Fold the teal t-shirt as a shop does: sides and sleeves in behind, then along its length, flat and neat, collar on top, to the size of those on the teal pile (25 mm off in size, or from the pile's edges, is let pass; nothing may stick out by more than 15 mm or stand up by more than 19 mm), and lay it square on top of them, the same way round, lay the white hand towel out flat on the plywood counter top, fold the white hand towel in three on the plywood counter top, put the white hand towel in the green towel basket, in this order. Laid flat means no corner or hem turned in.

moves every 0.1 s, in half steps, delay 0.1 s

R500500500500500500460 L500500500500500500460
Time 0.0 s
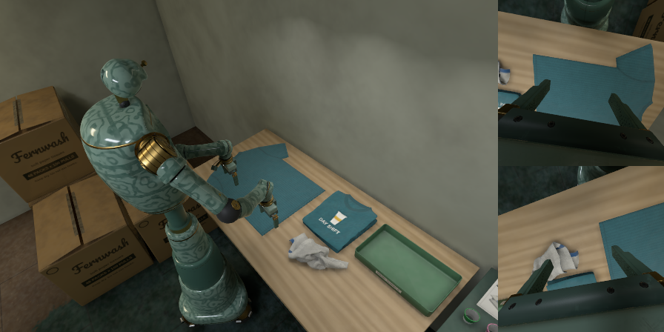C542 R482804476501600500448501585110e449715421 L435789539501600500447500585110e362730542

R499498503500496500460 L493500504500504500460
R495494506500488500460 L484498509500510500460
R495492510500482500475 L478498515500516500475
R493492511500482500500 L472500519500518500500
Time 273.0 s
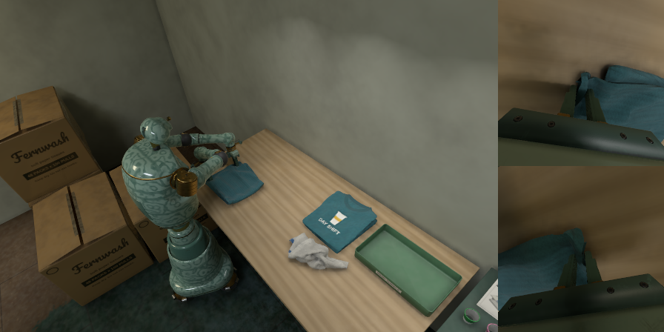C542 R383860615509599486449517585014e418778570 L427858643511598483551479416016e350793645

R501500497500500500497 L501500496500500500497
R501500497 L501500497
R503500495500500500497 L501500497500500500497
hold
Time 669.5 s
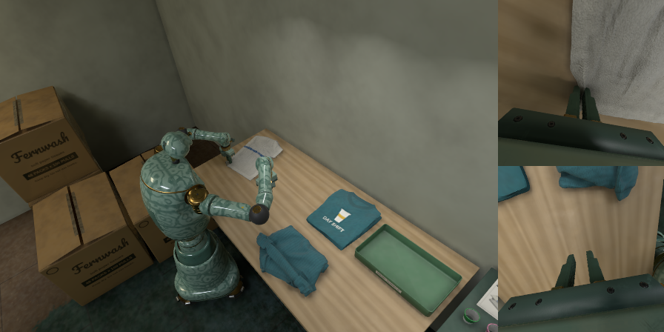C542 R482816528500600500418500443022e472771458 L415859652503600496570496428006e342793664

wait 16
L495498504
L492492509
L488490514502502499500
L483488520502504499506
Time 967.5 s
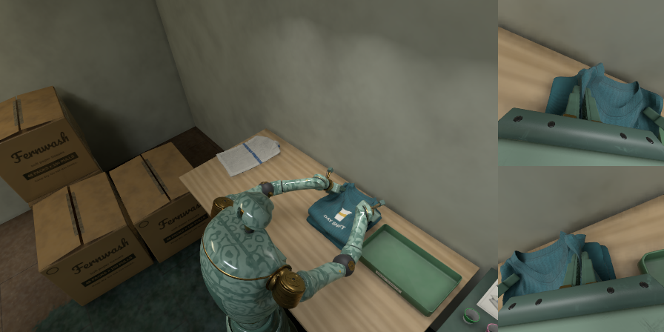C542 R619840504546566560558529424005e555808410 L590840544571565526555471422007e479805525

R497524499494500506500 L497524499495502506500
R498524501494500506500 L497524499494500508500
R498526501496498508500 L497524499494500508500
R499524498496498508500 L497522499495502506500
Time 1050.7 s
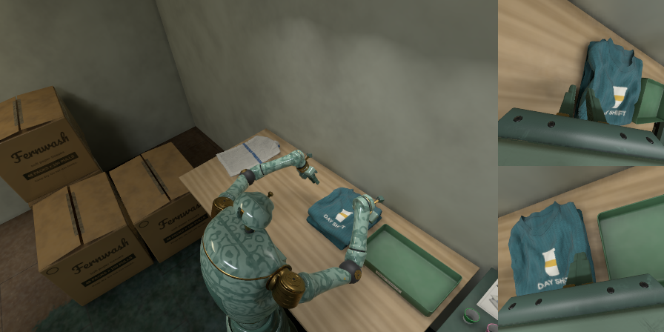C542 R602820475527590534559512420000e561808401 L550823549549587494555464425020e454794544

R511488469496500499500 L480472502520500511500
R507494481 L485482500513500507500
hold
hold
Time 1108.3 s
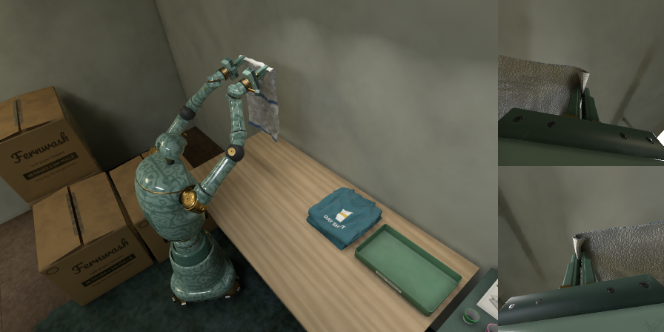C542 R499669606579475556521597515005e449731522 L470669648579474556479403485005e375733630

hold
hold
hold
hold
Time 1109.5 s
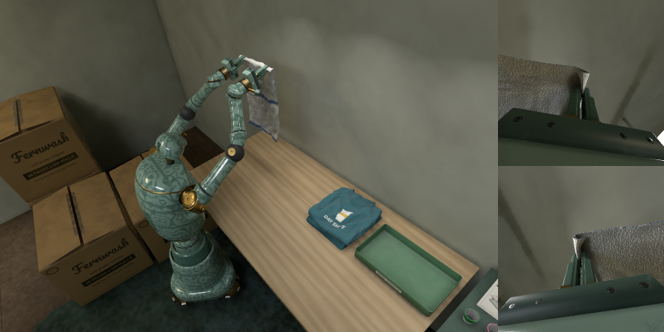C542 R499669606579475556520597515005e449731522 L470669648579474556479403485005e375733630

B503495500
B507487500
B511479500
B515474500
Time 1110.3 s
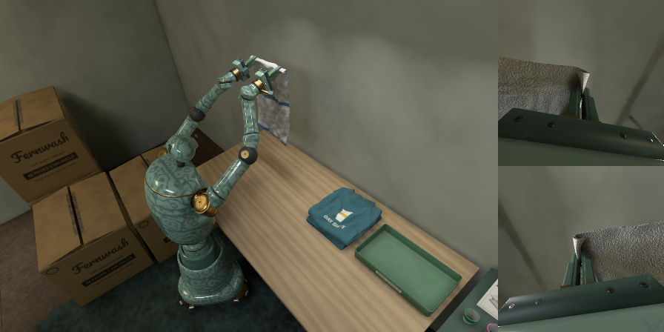C542 R518669598579474556521597515005e467731514 L488669640579474556479403485005e393733621

B505490500
hold
hold
hold
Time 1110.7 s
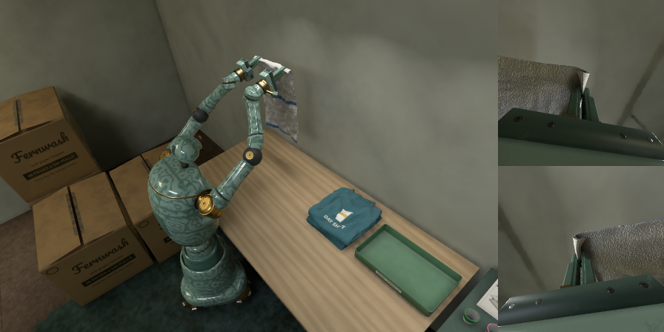C542 R519669597579474556521597515005e470731513 L489669639578474556479403485005e395733620

hold
hold
hold
hold
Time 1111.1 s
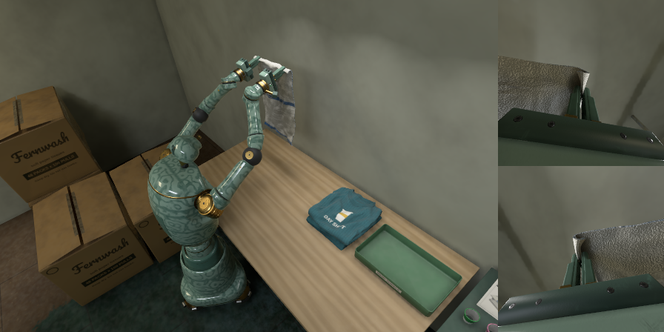C542 R520669597579474556521597515005e470731513 L490669639579474556479403485005e395733620

hold
hold
hold
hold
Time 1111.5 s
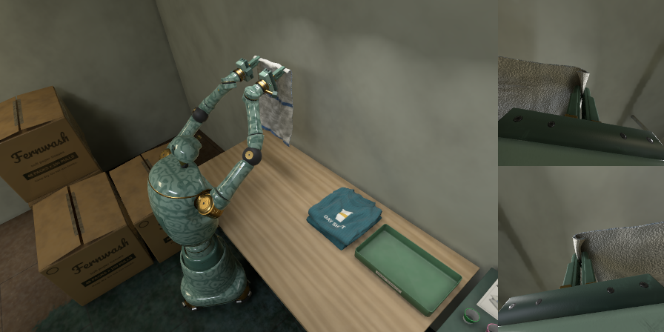C542 R520669597579474556521597515005e470731513 L490669639579474556479403485005e395733620

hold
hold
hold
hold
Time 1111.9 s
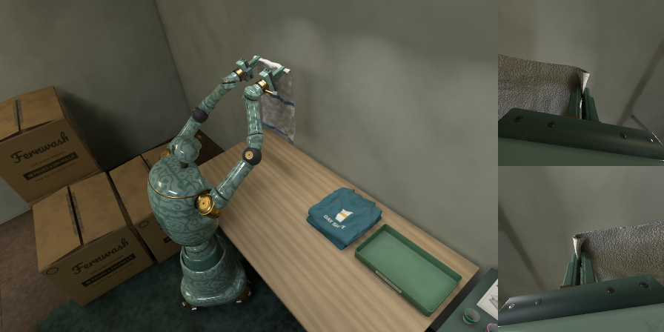C542 R520669597579474556521597515005e470731513 L490669639579474556479403485005e395733620

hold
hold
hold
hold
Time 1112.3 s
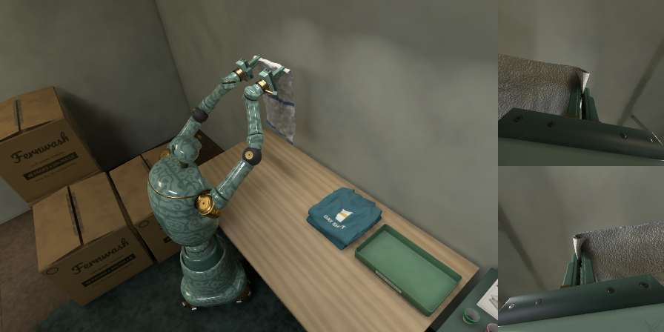C542 R520669597579474556521597515005e470731513 L490669639579474556479403485005e395733620

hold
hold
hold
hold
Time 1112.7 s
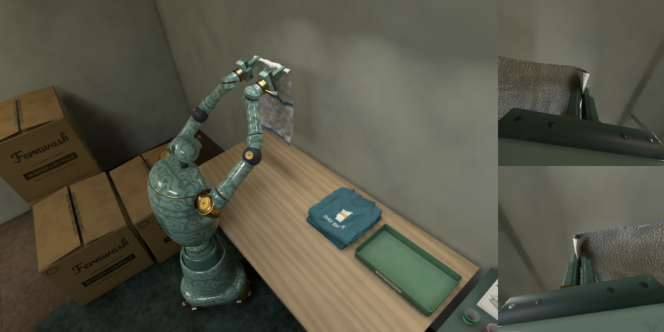C542 R520669597579474556521597515005e470731513 L490669639579474556479403485005e395733620

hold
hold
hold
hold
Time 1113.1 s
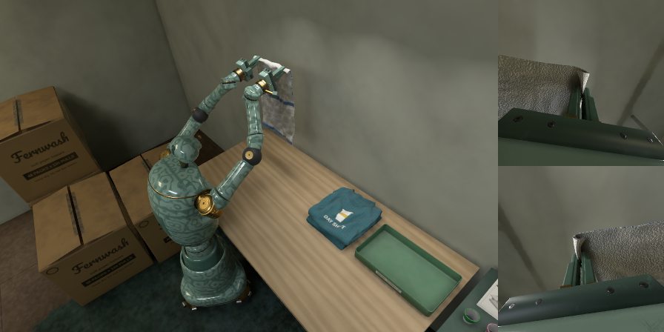C542 R520669597579474556521597515005e470731513 L490669639579474556479403485005e395733620

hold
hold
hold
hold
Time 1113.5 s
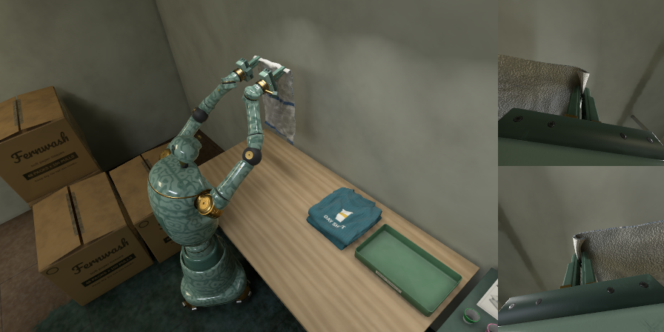C542 R520669597579474556521597515005e470731513 L490669639579474556479403485005e395733620

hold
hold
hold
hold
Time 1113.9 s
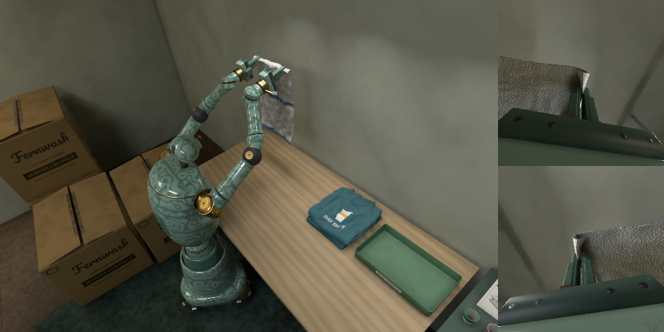C542 R520669597579474556521597515005e470731513 L490669639579474556479403485005e395733620

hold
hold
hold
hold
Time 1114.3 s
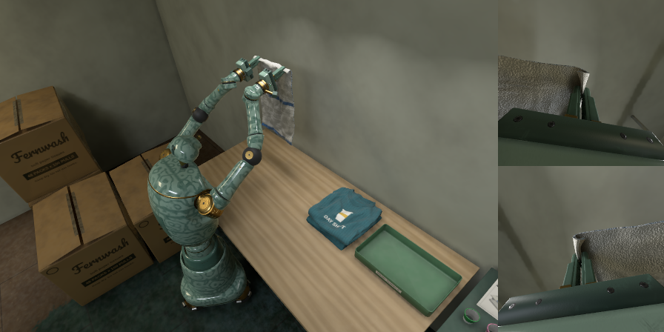C542 R520669597579474556521597515005e470731513 L490669639579474556479403485005e395733620

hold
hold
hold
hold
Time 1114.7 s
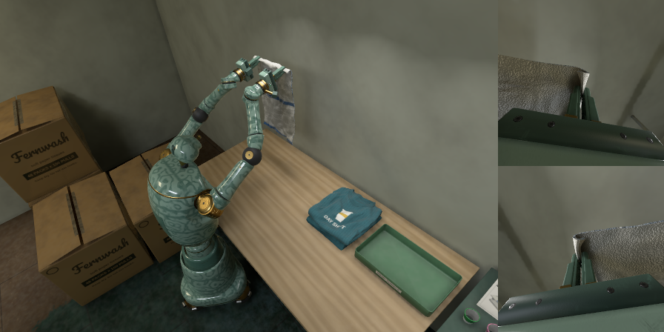C542 R520669597579474556521597515005e470731513 L490669639579474556479403485005e395733620

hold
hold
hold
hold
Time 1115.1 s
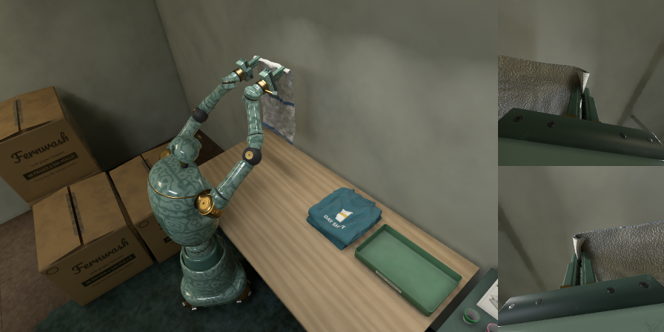C542 R520669597579474556521597515005e470731513 L490669639579474556479403485005e395733620

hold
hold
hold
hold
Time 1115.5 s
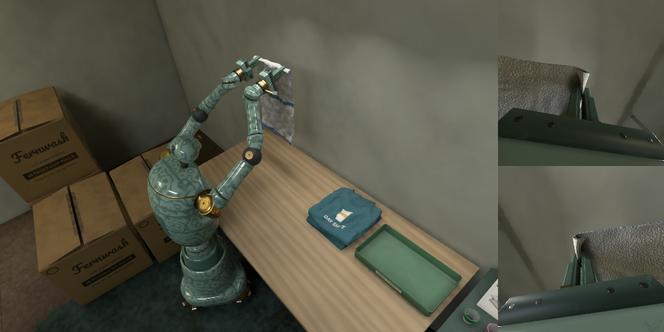C542 R520669597579474556521597515005e470731513 L490669639579474556479403485005e395733620

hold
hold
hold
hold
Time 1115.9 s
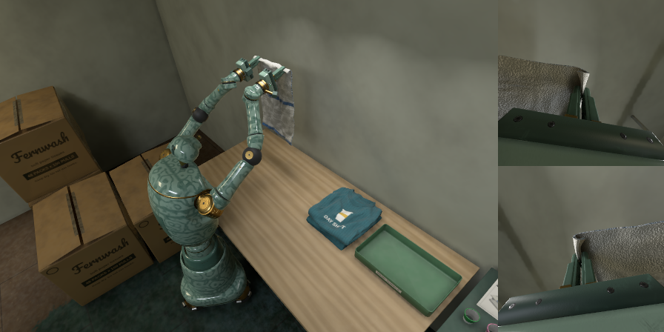C542 R520669597579474556521597515005e470731513 L490669639579474556479403485005e395733620

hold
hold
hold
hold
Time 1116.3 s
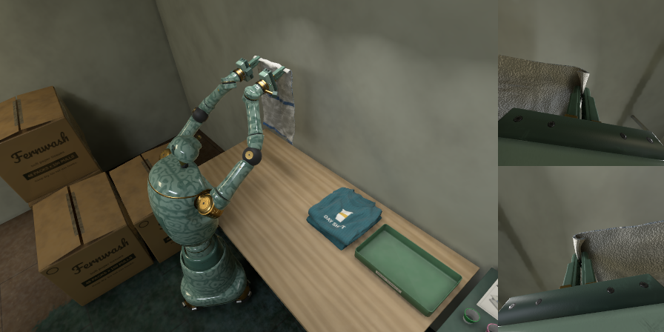C542 R520669597579474556521597515005e470731513 L490669639579474556479403485005e395733620

R495500497 L497500497
R486510490 L486510490
R476522482 L476524482
R472530477 L473530479500502500500
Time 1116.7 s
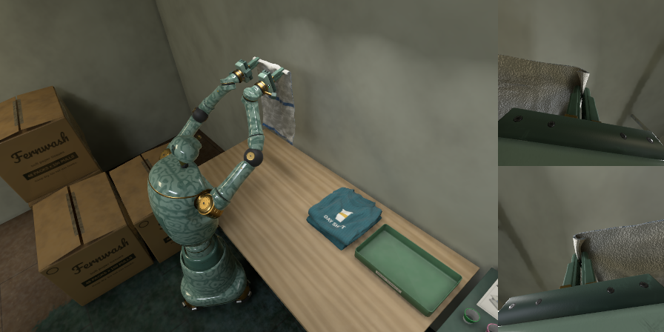C542 R517671595579474556521597515005e473733510 L487672637578474556479403485005e394735624

R470532478 L471532480
R473532481 L473532481
R482532489 L483532486
R522528516501500497500 L521528514
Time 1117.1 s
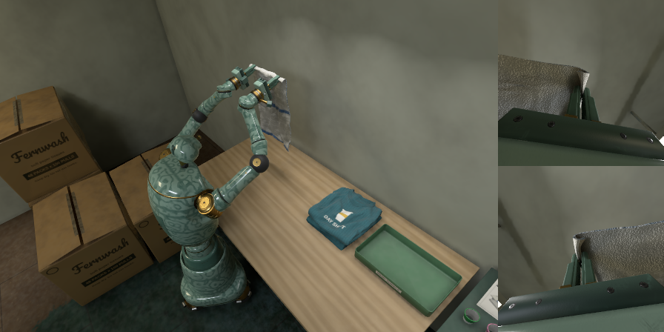C542 R511679591579474556521597515005e478739505 L482679633579474555479403485005e391741630

R564524543 L562524546501500497500
R585524559503500495500 L585524559503500495500
R586522561 L586522561505500494500
R576518556503500495500 L575516554
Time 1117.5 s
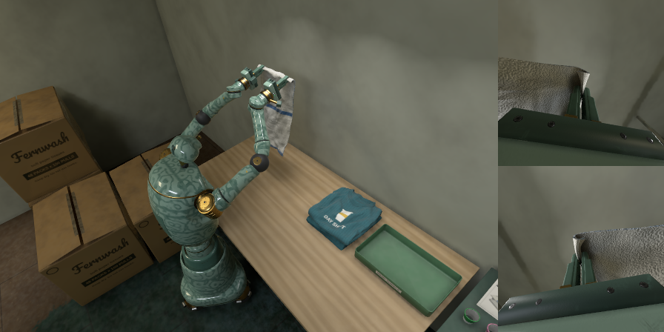C542 R528684603578472556523596516005e476741514 L499684645578471556477404484005e398743625

R568516550503500495500 L567514548503500497500
R552538538 L553540536
R534572523500500500500 L534574523500500500500
R516594512497500505500e538546480 L518594511497500505500e494552542
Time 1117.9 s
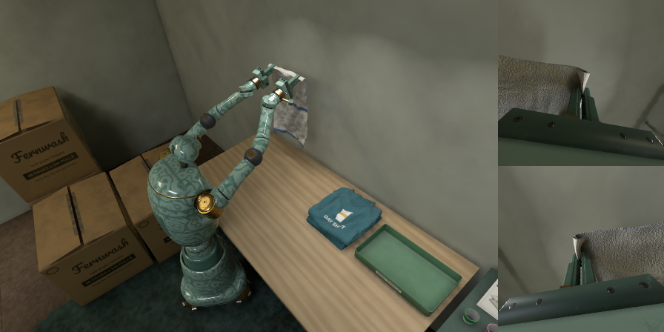C542 R540694612578470555524595517005e472745523 L511694653578470555476405483005e405746618

R500600500494500508500 L501602502495500510500e480554558
R479598486491500511500 L479600486493500511500
R462592472491500513500 L462594472491500511500
R451584463491500513500 L451584463491500511500
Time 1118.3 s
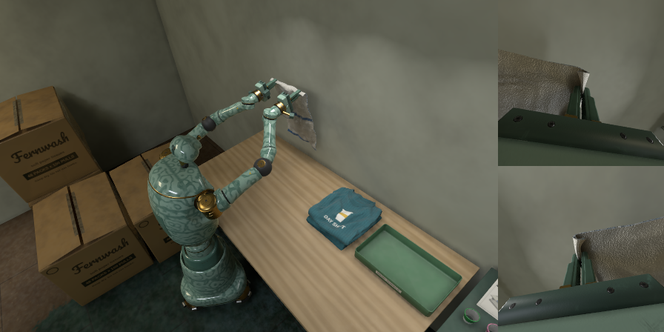C542 R537716609580479557517598512005e482757513 L507716651580479557483402488005e399759631

R441580458490500514500 L441580458490500514500
R436574455490500514500 L436574455488500516500e464542538
R435572453490500516500e519534459 L436572455488500516500e470536530
R456548467491500511500 L455548468493500511500
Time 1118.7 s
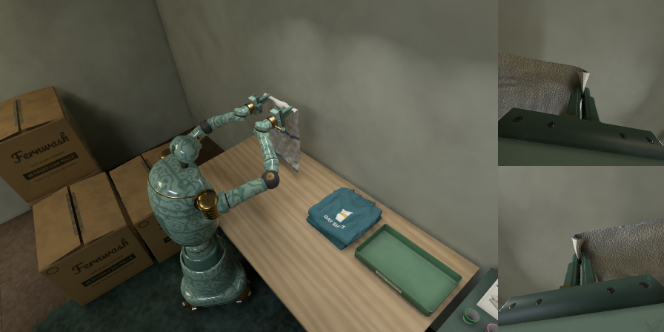C542 R524733600581491558507600505005e488767502 L494733642581492557493400495005e392770640

R483518486 L481520485
R497502497 L497502499499500503500
hold
hold
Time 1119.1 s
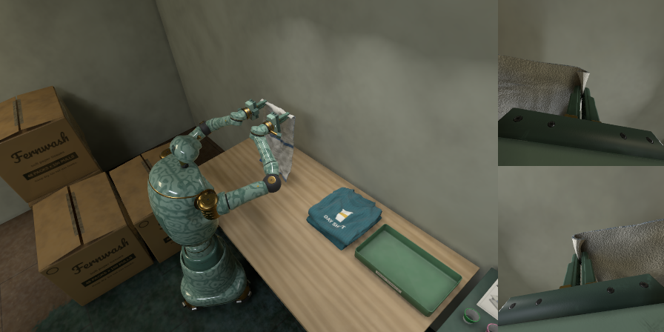C542 R522736598581495558505600503005e489768501 L492736640582495557496400497005e391771641

hold
hold
hold
hold
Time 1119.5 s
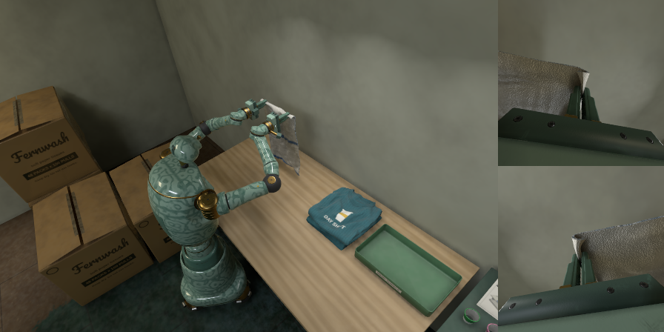C542 R522736598581495558505600503005e489768501 L492736640582495557496400497005e391771641

hold
hold
hold
hold
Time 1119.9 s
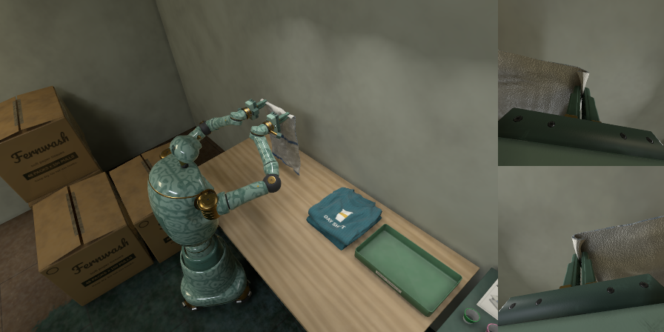C542 R521736598581494558505600503005e489768501 L492736640582495557496400497005e391771641

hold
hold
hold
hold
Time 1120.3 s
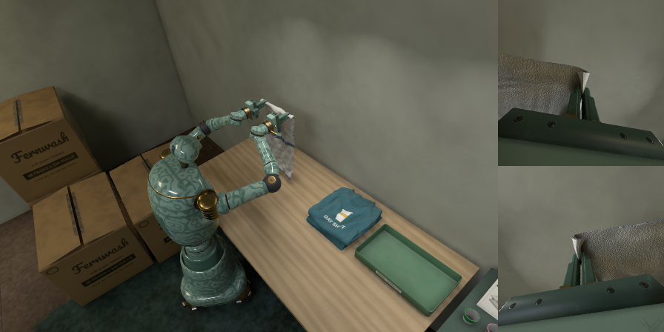C542 R521736598581494558505600503005e489768501 L492736640582495557496400497005e391771641

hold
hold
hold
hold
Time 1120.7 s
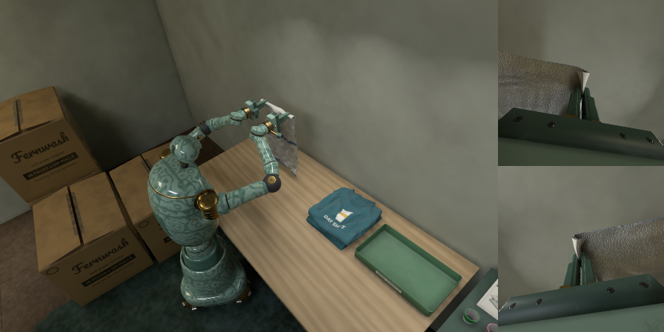C542 R521736598581494558505600503005e489768501 L492736640582495557496400497005e391771641

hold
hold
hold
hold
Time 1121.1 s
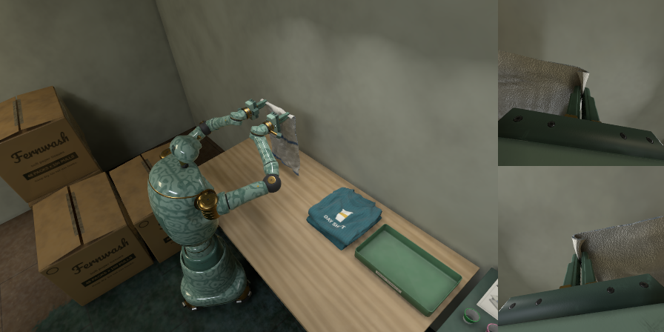C542 R521736598581494558505600503005e489768501 L492736640582495557496400497005e391771641

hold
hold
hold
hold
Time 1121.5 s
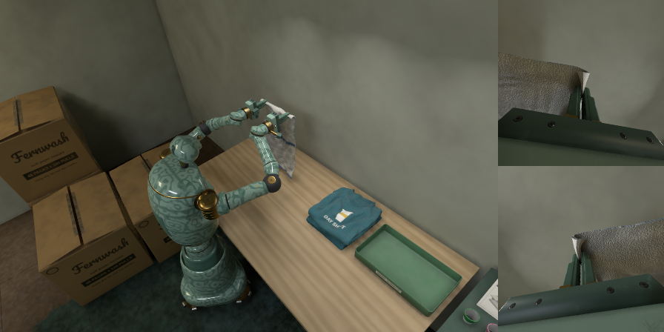C542 R521736598581494558505600503005e489768501 L492736640582495557496400497005e391771641

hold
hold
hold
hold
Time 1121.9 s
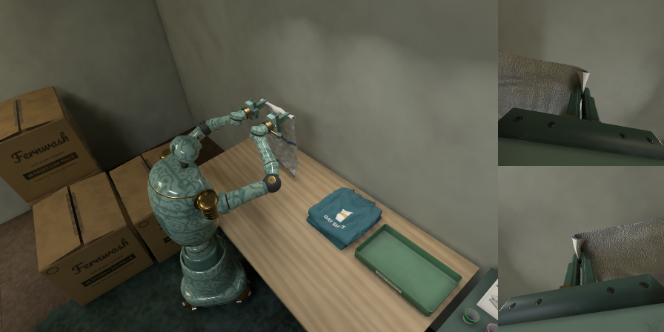C542 R521736598581494558505600503005e489768501 L492736640582495557496400497005e391771641

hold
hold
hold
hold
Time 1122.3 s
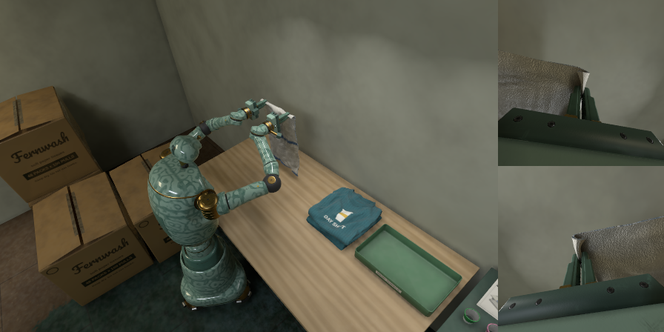C542 R521736598581494558505600503005e489768501 L492736640582495557496400497005e391771641

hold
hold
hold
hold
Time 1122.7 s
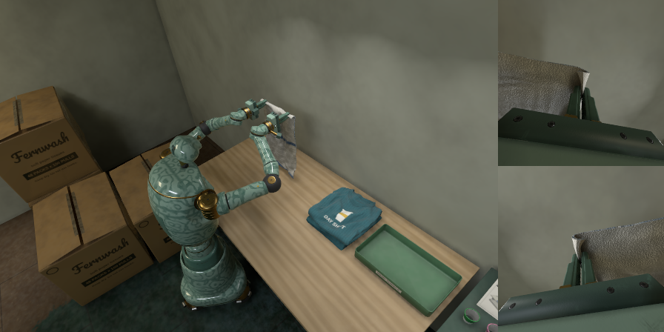C542 R521736598581494558505600503005e489768501 L492736640582495557496400497005e391771641

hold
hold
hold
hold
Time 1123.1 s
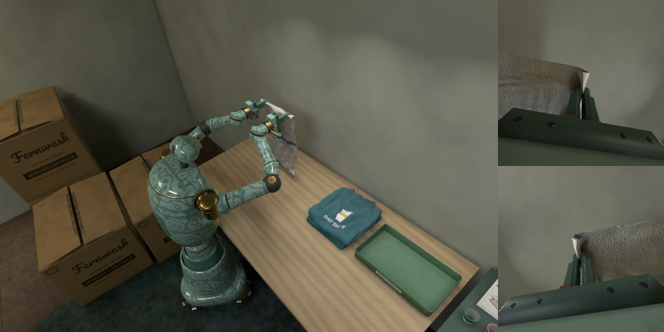C542 R521736598581494558505600503005e489768501 L492736640582495557496400497005e391771641

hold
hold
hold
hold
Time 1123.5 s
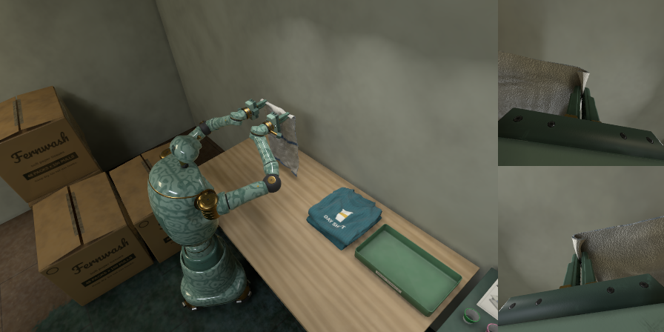C542 R521736598581494558505600503005e489768501 L492736640582495557496400497005e391771641

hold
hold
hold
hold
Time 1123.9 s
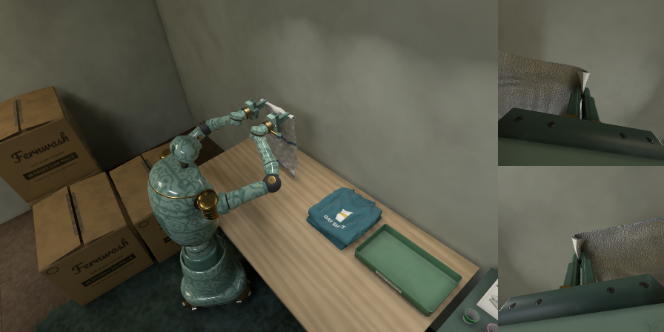C542 R521736598581494558505600503005e489768501 L492736640582495557496400497005e391771641

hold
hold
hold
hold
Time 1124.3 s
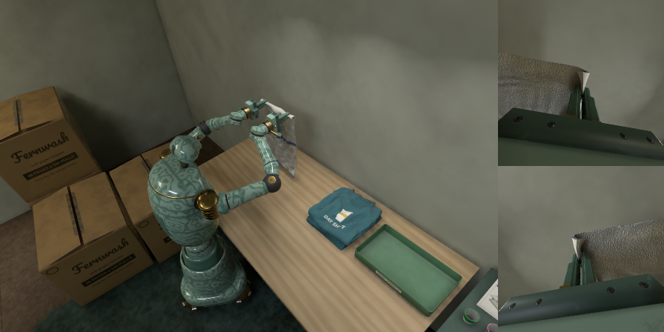C542 R521736598581494558505600503005e489768501 L492736640582495557496400497005e391771641

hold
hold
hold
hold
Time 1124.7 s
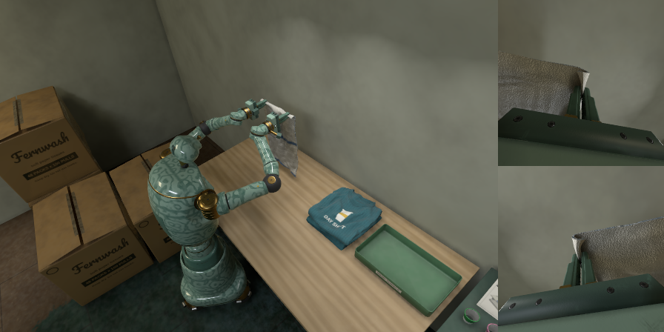C542 R521736598581494558505600503005e489768501 L492736640582495557496400497005e391771641

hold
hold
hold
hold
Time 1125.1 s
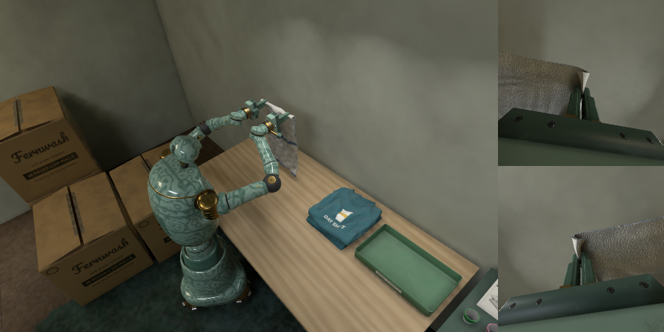C542 R521736598581494558505600503005e489768501 L492736640582495557496400497005e391771641

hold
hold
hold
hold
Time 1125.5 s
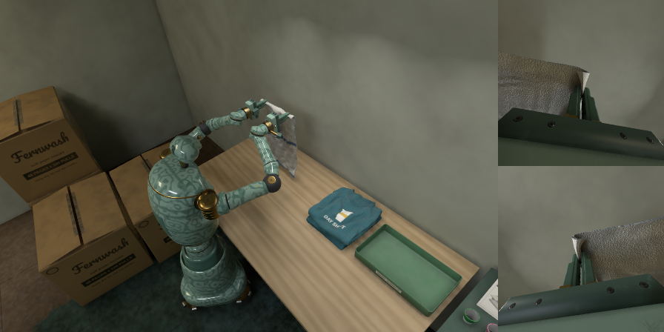C542 R521736598581494558505600503005e489768501 L492736640582495557496400497005e391771641

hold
R500492500496502508500 L499494498495498506500
R498488501491502513500 L499488498491498511500
R496484499490500516500 L497484499488500516500
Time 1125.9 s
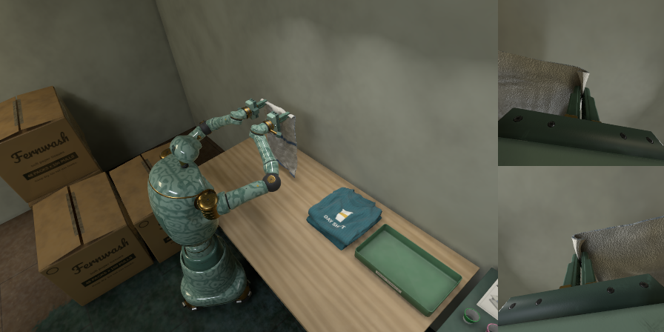C542 R522735598582500557500600500005e488766502 L492735640581500558500400500005e392769640

R497484499488500516500 L497482499489500518500
R499482498485500519500 L497482499485500519500
R497482497486500521500 L497482499484500522500
R495482497484500524500 L497480499484500524500
